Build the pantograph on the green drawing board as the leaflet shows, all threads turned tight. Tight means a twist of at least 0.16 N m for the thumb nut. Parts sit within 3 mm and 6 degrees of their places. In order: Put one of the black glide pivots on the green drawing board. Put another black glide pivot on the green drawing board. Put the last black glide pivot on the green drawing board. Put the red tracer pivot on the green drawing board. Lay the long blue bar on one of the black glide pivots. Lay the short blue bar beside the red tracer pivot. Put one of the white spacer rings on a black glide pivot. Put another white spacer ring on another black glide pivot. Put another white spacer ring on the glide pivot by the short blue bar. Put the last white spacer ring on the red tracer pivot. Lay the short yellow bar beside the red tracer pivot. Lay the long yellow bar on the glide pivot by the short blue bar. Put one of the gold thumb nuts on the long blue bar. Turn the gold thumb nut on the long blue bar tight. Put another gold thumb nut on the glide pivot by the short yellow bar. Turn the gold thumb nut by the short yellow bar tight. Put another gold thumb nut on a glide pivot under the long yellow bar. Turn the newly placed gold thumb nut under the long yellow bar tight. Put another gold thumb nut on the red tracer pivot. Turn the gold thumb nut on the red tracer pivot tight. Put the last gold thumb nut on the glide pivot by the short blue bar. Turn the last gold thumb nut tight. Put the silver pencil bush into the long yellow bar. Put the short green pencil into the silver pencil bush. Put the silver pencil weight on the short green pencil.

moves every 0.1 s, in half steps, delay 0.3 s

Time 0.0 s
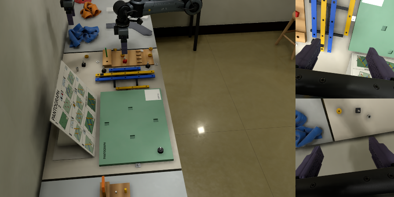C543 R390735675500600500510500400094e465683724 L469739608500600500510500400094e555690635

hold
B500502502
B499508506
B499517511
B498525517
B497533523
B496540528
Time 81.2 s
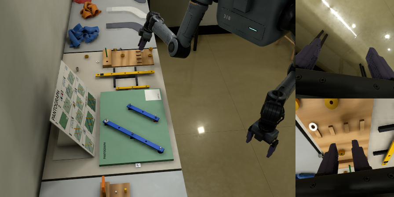C543 R488784679462593496510500400030e540729594 L620776471500600500565500424094e674727543

R509538527
R505526507500502500500
R500508502
R498500502
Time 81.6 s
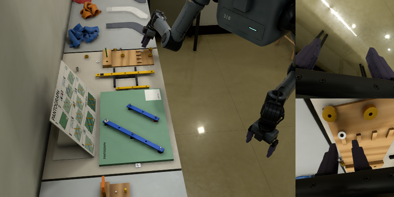C543 R492791694459591496510500401030e532727608 L620776471500600500565500424094e674727543

hold
hold
hold
hold
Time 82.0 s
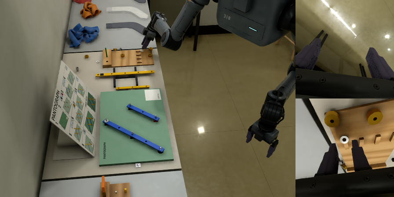C543 R493794695459591496509500400030e531727609 L620776471500600500565500424094e674727543

R492520499
R484538498500498498500
R484536498
R488524499
R494512499
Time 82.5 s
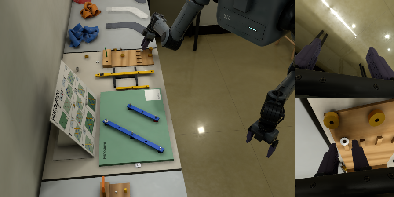C543 R491797695459591496510500400030e531727610 L620776471500600500565500424094e674727543

hold
hold
hold
R500500500500500500470
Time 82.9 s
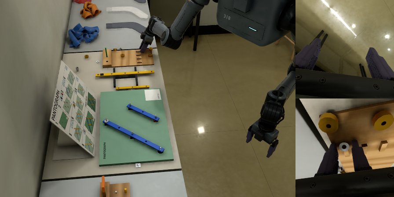C543 R489801694460591496510500401030e531727612 L620776471500600500565500424094e674727543

hold
hold
hold
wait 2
R500488500
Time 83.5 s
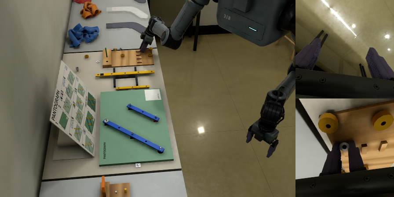C543 R489801694460591496510500401018e531727612 L620776471500600500565500424094e674727543

R500464498
R494444481500500498500
R484438452
R477448426502498496500
R471466411501496494500
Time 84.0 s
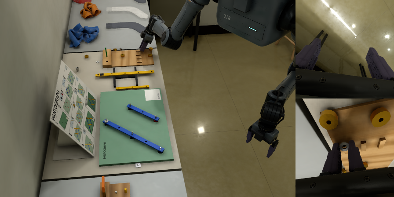C543 R489797694460591496510500400018e531727610 L620776471500600500565500424094e674727543

R472484403501496494500
R472494399502496496500
R474500398502496496500
R476500398501496494500
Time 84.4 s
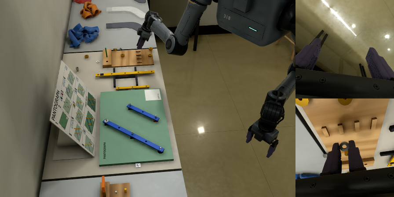C543 R485786680463593497511501401018e538729598 L620776471500600500565500424094e674727543

R478500400501496494500
R478502400501496494500
R480500398499496494500e551508506
R482500397499496494500e542508515
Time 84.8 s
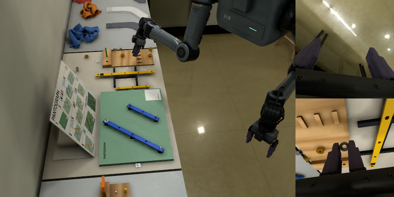C543 R479785657467595497514502401018e552731588 L620776471500600500565500424094e674727543

R483500397501496494500
R486502399501496494500
R488500399501496494500
R487498395499496494500
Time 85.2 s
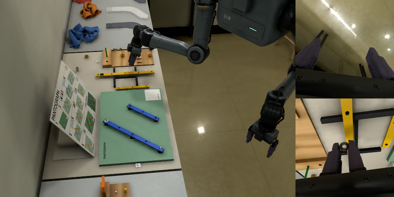C543 R474785634472596497517502401018e565733589 L620776471500600500565500424094e674727543

R491500396499494494500
R493500396501494494500
R495500396501496492500
R498500398499496492500
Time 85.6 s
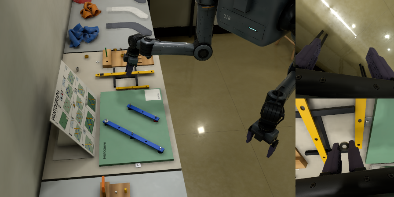C543 R472785611477597498519503402018e570735600 L620776471500600500565500424094e674727543

R498500398499496494500
R501500395501496494500
R503500395501496492500
R504498397499496492500
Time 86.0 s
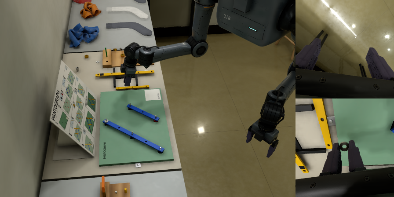C543 R471786588482598499523503403018e563735608 L620776471500600500565500424094e674727543

R506498397499496494500
R510500396499496494500
R514500396499496492500e464482436
R514498396501496494500
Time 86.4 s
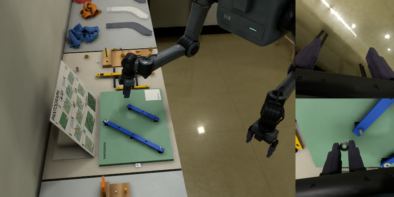C543 R472786564487599499526502403018e552734605 L620776471500600500565500424094e674727543

R514498396501496494500
R518500399501496494500
R520500399499496494500
R520498401499496494500
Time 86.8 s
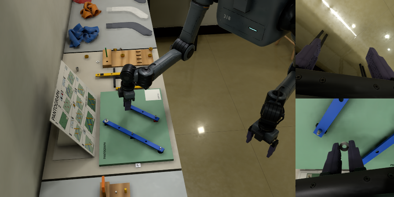C543 R474786541492600500529502404018e544730592 L620776471500600500565500424094e674727543

R520498415499496494500
R517500438500496496500
R510500463500498498500
R504500483
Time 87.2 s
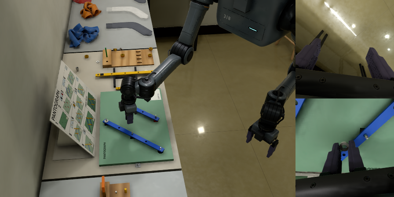C543 R479786518497600500532501405018e541724574 L620776471500600500565500424094e674727543

hold
hold
R502516500
R502530500500500498500
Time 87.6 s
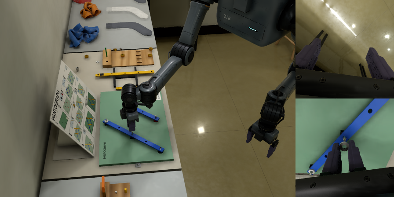C543 R481786509500600500533500406018e541719567 L620776471500600500565500424094e674727543

R502530500
R498522500
R498516500
R500514500
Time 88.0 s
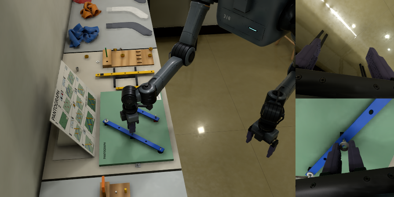C543 R481789509500600500533500406018e542719565 L620776471500600500565500424094e674727543

R500514500
R500514500
R500514500
R500512500
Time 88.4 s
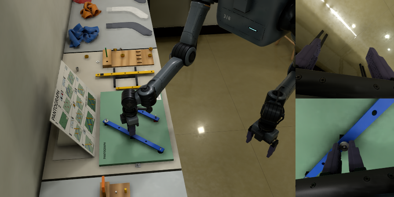C543 R481794509500600500533500406018e543718564 L620776471500600500565500424094e674727543

R500508500
hold
hold
R500504502500500500511
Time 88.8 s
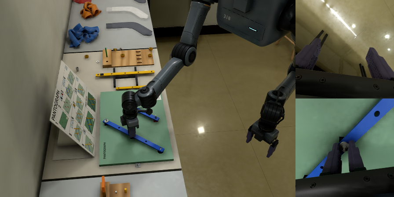C543 R481797509500600500533500406018e543718564 L620776471500600500565500424094e674727543

hold
hold
hold
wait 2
R500488502
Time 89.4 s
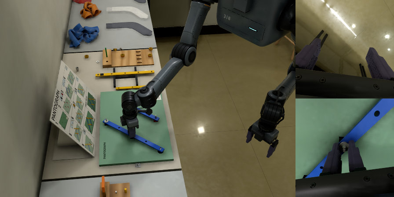C543 R481797509501600500534500406022e543718563 L620776471500600500565500424094e674727543

R500464502
R500446518500496500500
R504444550500486500500
R510460579500478500500
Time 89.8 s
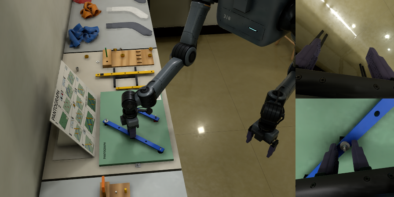C543 R481795509500600500533500406029e543718564 L620776471500600500565500424094e674727543

R514482595500474500500
R514496601502472500500
R515502603502470498500
R513502605500470498500
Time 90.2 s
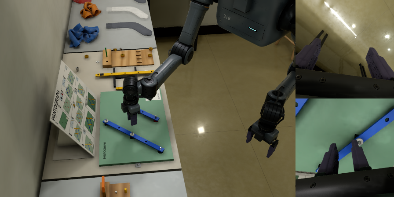C543 R482784521500600499544500410029e542725577 L620776471500600500565500424094e674727543

R513502605500470500500
R515502605502470500500
R513500603502472500500e537506570
R512500601500472500500e541504559
